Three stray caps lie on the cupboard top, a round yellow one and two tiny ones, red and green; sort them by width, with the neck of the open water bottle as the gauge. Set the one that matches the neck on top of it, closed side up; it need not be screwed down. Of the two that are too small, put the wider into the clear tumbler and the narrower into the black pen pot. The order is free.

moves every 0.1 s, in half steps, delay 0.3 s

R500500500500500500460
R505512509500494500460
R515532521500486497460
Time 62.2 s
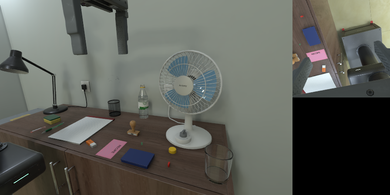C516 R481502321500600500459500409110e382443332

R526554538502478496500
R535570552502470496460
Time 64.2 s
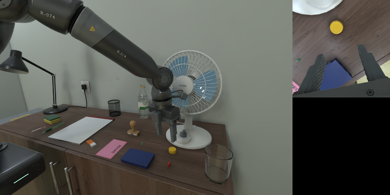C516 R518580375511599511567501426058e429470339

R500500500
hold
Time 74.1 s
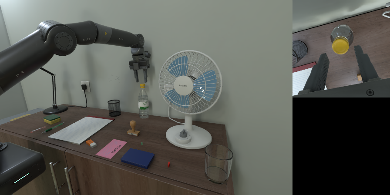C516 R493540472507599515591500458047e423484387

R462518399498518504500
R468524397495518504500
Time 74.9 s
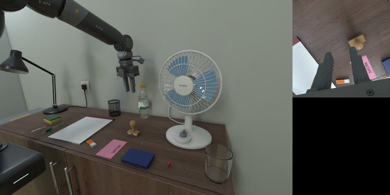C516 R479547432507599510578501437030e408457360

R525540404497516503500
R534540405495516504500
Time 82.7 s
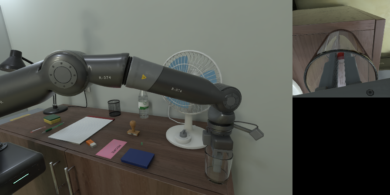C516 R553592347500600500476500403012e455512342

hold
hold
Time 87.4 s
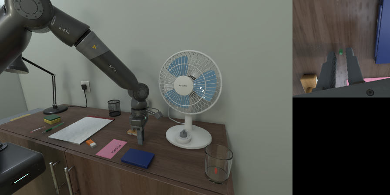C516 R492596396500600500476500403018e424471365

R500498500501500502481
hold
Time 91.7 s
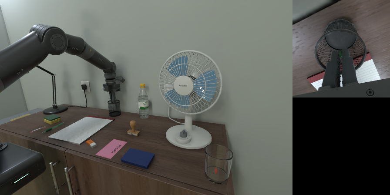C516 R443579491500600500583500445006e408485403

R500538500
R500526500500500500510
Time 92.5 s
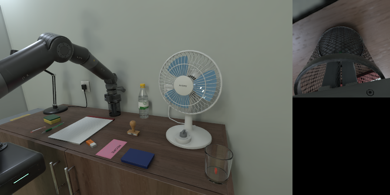C516 R443595491500600499583500444006e410492407

hold
R500478500
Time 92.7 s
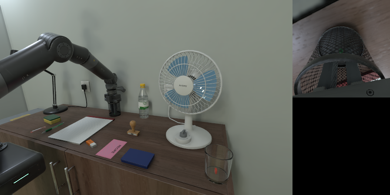C516 R443594491500600500583500444016e410492407

R501452502
R501428502
R502414499500500500540
R499404496500500500540
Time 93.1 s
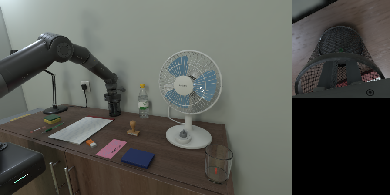C516 R443593491500600500583500444016e410491407

R495404491500500500540
R485414479500500500540
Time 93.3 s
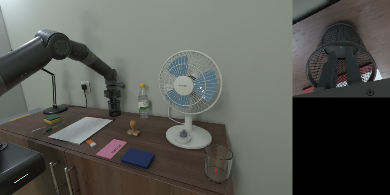C516 R443586491500600500583500444016e409488405

R478428469500500500540
R479448471500500500535
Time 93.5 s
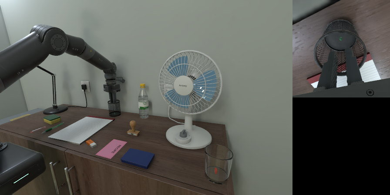C516 R443575490500600500583500444016e408484403

R485468476
R493484485
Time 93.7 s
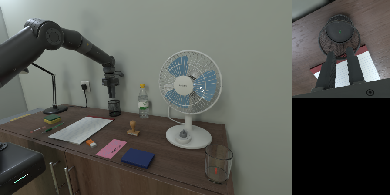C516 R442566488500600500583500444024e406479400

hold
R500500500
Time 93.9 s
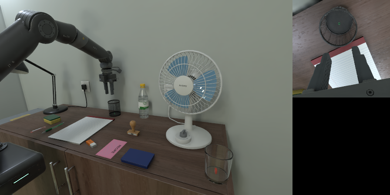C516 R439560485500600500583500444042e403474396

hold
hold
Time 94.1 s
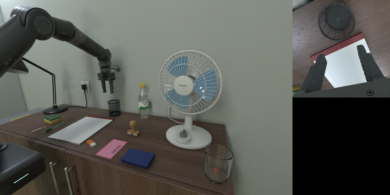C516 R438558483500600500583500444056e403472394

hold
hold
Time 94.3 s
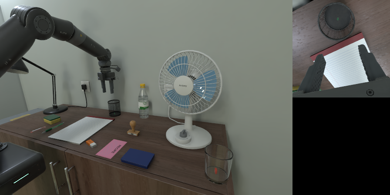C516 R438558483500600500583500444059e403472394

hold
hold
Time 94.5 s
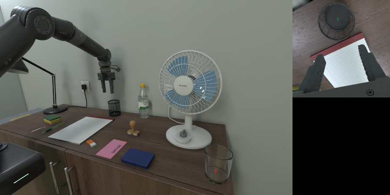C516 R438558483500600500583500444059e403472394

hold
hold
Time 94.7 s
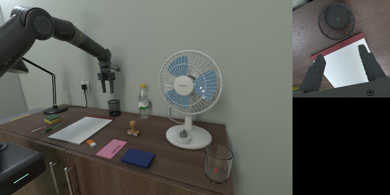C516 R438558483500600500583500444059e403472394

hold
hold
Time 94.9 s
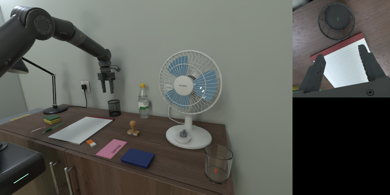C516 R438558483500600500583500444059e403472394

done
